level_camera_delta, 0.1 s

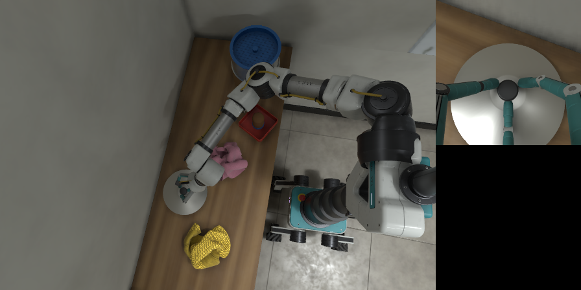R -302 1238 147, -53 84 -12, 22 27 94, 33, tips 0 -23 199, 20 12 199, -19 11 199. Base. Camera 1276, -12 96 27, 99 12 0

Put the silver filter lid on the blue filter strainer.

R500500500500500500492t500501500i497498500m506497500 B500500500
